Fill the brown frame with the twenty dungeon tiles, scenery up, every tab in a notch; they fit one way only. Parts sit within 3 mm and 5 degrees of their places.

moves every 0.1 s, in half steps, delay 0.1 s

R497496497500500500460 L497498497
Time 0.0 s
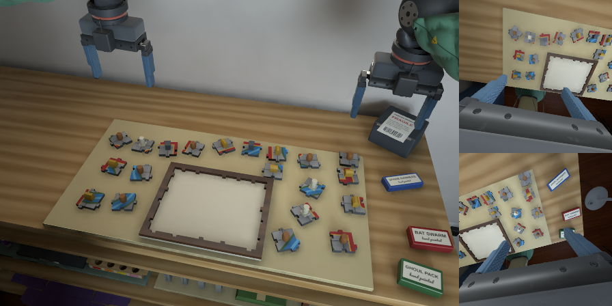C545 R580612388500600500596500473110e609578266 L448606412500600500596500473110e323569403

R498502500500504500460
R499514504500510500460
R500542516500528500460
R502576529500552500464e499506533 L498498500
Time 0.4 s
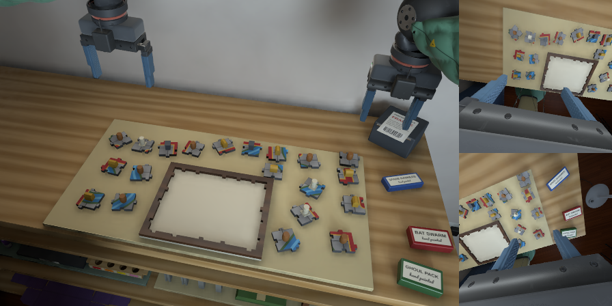C545 R580615389500600500594500467069e609578266 L448606412500600500596500473110e323569403

R503602540500568500500e497506542
R504614544500578498500e497510551
R504618546500584498500e495512556
R504612546502584500500e492512562
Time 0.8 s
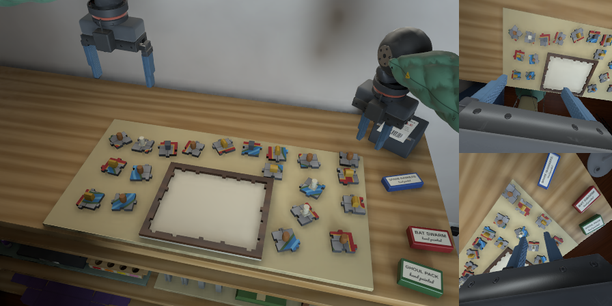C545 R582638398500600499564499423034e609580273 L448606412500600500596500473110e323569403

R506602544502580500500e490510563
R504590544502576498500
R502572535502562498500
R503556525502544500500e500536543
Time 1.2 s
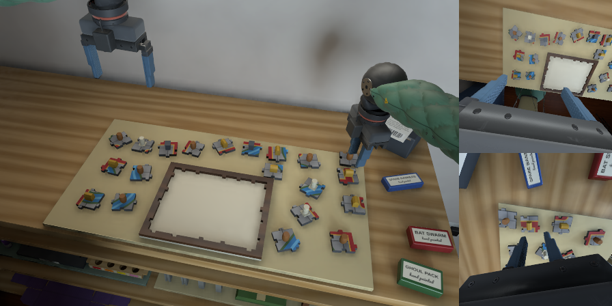C545 R583661408500600499511499401034e608582284 L448606412500600500596500473110e324569403

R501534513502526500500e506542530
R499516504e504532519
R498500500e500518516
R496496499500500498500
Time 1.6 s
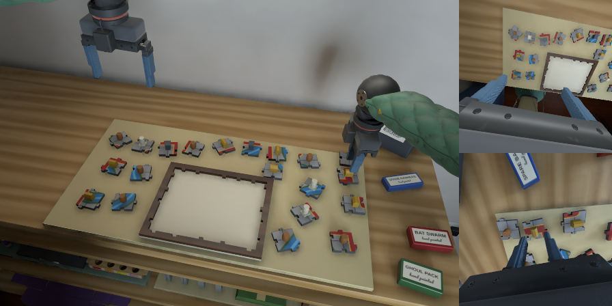C545 R584668411500600500494500400034e609588288 L448606412500600500596500473110e324569403

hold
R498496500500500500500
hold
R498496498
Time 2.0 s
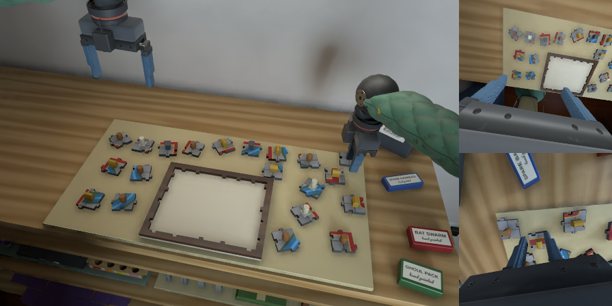C545 R584668411500600500494500400034e609589288 L448606412500600500596500473110e323569403

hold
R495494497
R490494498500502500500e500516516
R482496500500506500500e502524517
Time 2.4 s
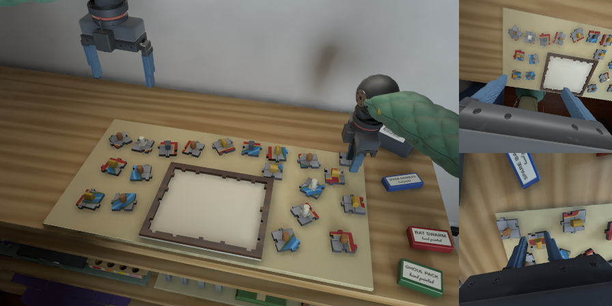C545 R583667410500600500494500400034e609589288 L448606412500600500596500473110e323569403

R473498500500508500500e499520520
R469510499500508500500e497514522
R473528500500508500500e494508527
R482538498
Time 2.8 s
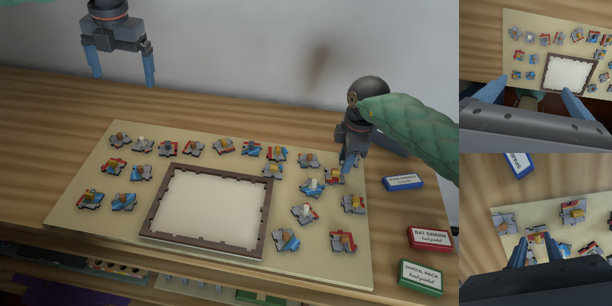C545 R578669411500600500488500401034e610593289 L448606412500600500596500473110e323569403

R490536498
R496524499
R498512500
hold
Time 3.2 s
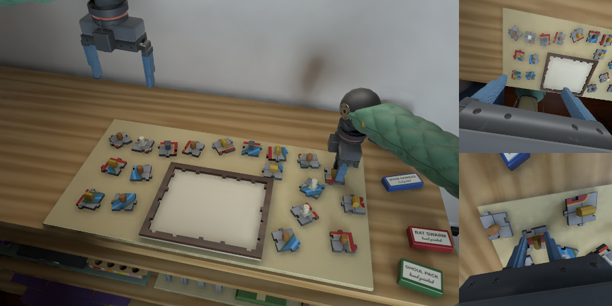C545 R577677411500600500487500401034e610595291 L448606412500600500596500473110e324569403

hold
R498496498500500500466
hold
hold
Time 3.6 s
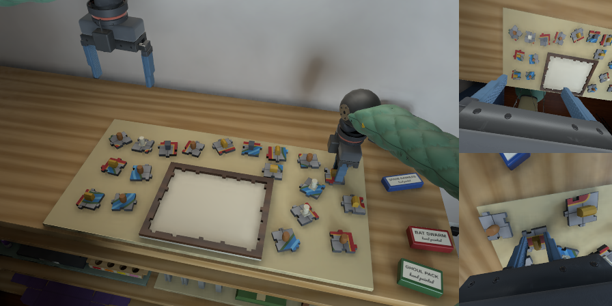C545 R577677411500600500487500401022e610595291 L448606412500600500596500473110e323569403

hold
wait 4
R497496497
R495494497
hold
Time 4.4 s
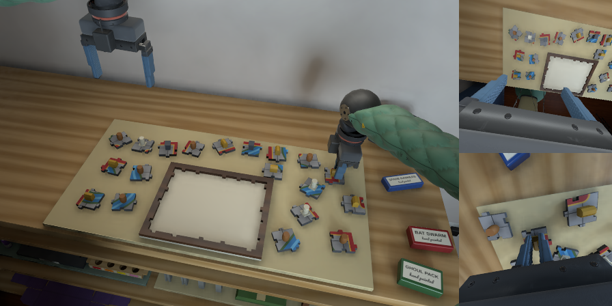C545 R577677411500600500487500401013e610595291 L448606412500600500596500473110e324569403

hold
hold
R498478500
R497456497
R487438495
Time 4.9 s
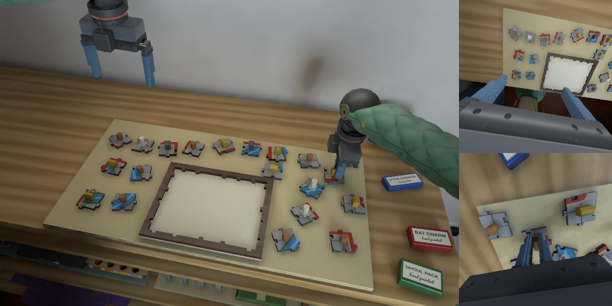C545 R576676411500600500487500401013e610595291 L448606412500600500596500473110e323569403

R473432492500502498500e492476506
R440448484e489472514
R407476477500504500500e489482520
R383492472e487486530
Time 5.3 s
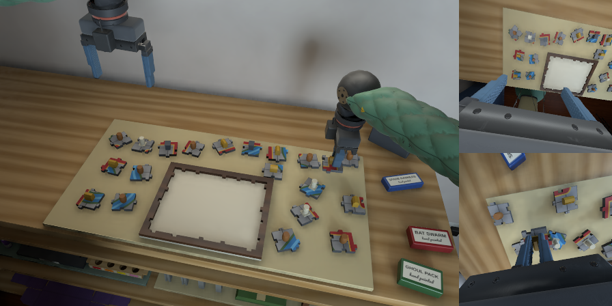C545 R570664409500600500486500401013e609590289 L448606412500600500596500473110e323569403

R374496467500504502500e483482537
R370496467500504502500e480480545
R372498467500504500500e476480550
R390504471500504500500e476484550
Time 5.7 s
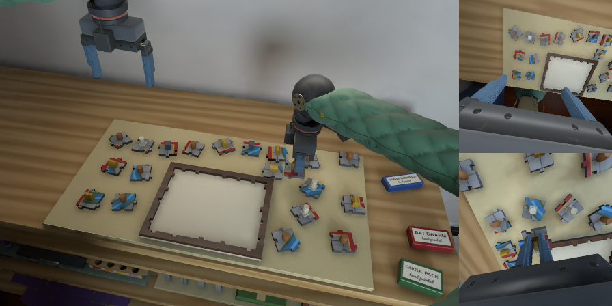C545 R544663403500600500483500402013e606585294 L448606412500600500596500473110e324569403

R409512475500504502500e479492547
R440524484e485502540
R473530492
R490528498
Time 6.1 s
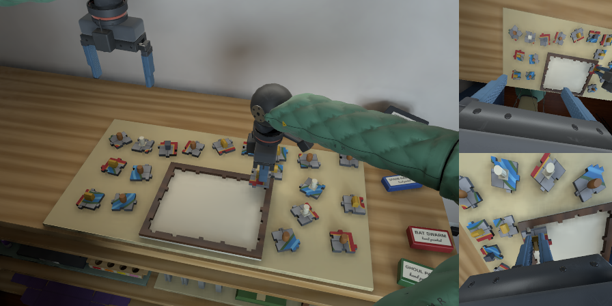C545 R525666398500600500480500402013e602582302 L448606412500600500596500473110e324569403

R496520499
R498510498
R498502498
hold
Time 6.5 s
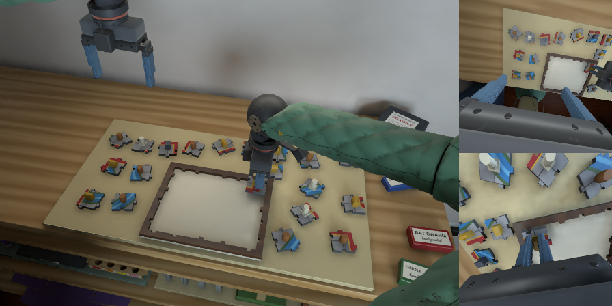C545 R523672397500600500480500402013e602584304 L448606412500600500596500473110e324569403

hold
hold
R498502502
R497506503
R496504501500498498500
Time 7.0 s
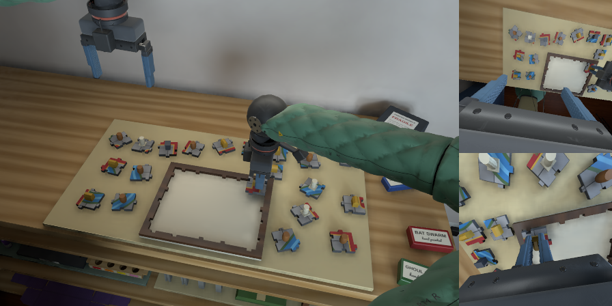C545 R523672398500600500480500402013e602585304 L448606412500600500596500473110e324569403

R496500499
R497498497500502500500
R499498496
R501498496
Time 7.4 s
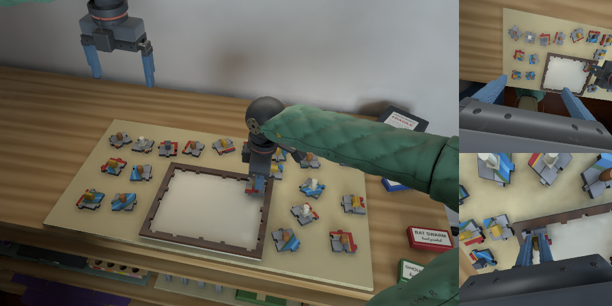C545 R523673398500600500480500402013e602585305 L448606412500600500596500473110e324569403

R500498500500498500500
hold
R498498502500502500500
R496502501
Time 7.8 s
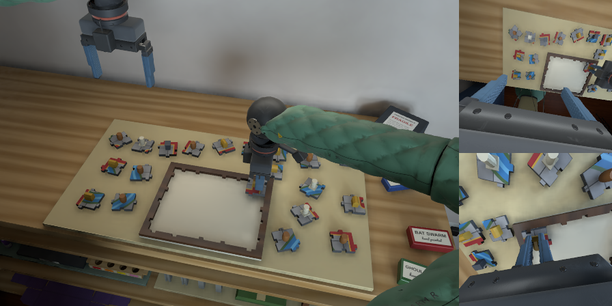C545 R524674398500600500481500402013e602585304 L448606412500600500596500473110e324569403

R496504499500500498500
R498506500
R498506500
hold
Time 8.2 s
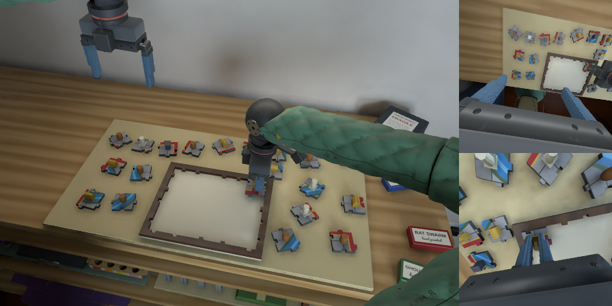C545 R523675398501600500480500402013e602586305 L448606412500600500596500473110e324569403

hold
hold
R498498500500500500510
R498498500500500500509
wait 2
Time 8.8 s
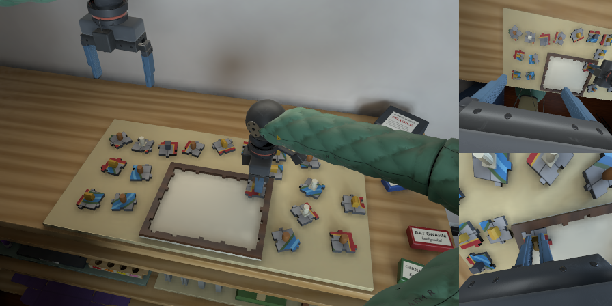C545 R523676398500600499480500402014e602586306 L448606412500600500596500473110e324569403

R498496498
hold
R498488498502500500512
R498476498e495492505
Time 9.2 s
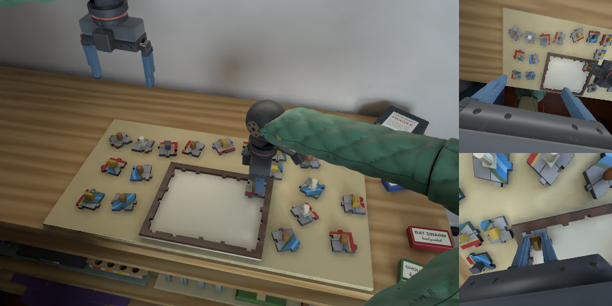C545 R523676398500600500480500402022e602586305 L448606412500600500596500473110e324569403

R498462498e493486505
R498450500e494484501
R515454497500498500500
R545472490
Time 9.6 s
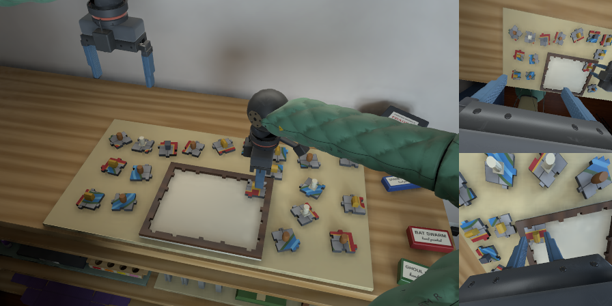C545 R524667398500600500480500402034e602583303 L448606412500600500596500473110e324569403

R582488484500498500500
R614496477500496500500e534532430
R633498473500494500500e535536418
R637496474e530540423
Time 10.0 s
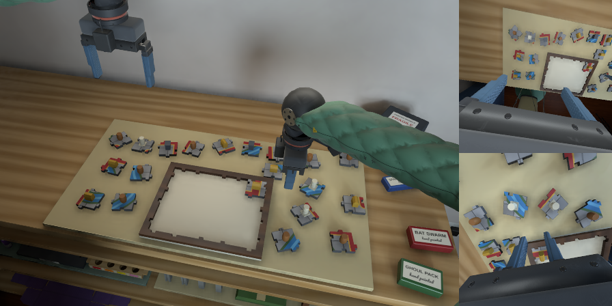C545 R544665394499600500483500401034e608587290 L448606412500600500596500473110e324569403

R633498473498496498500e524538432
R630500476500494498500
R607506479e516548455
R575514484498498498500e512542476
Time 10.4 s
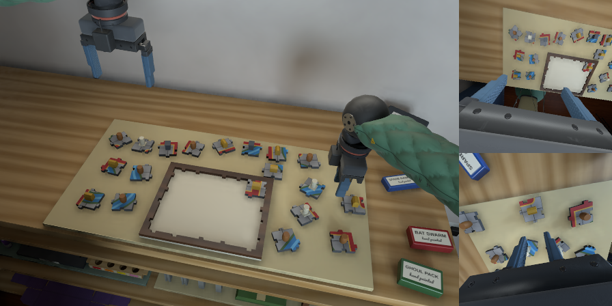C545 R573666389499600501487500401034e614596271 L448606412500600500596500473110e323569403

R541512491
R517506496
R502502498
hold
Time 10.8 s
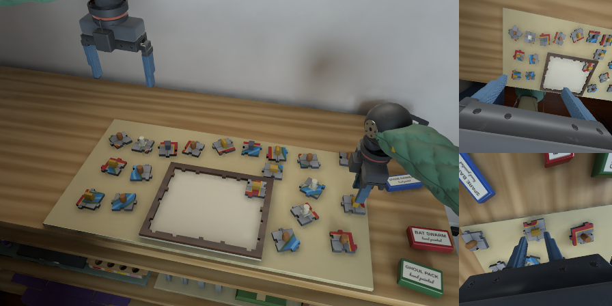C545 R582669387500600500487500401034e616602265 L448606412500600500596500473110e323569403

hold
hold
R498508498
R498520498500498500500
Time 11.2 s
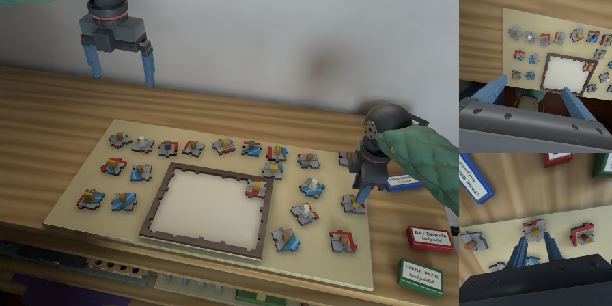C545 R582669387500600500487500401034e616602265 L448606412500600500596500473110e323569403

R498528498
R496528499
R496522499
R498512498
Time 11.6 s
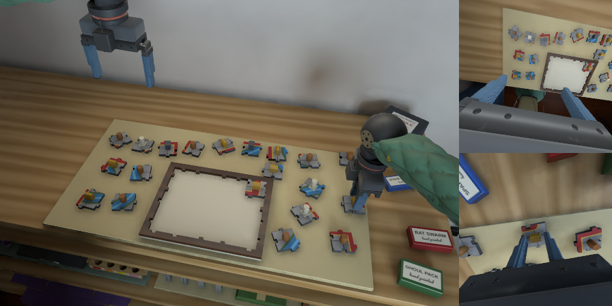C545 R582676387500600500488500401034e616604266 L448606412500600500596500473110e323569403

R498502498
hold
R498496500502500500466
hold
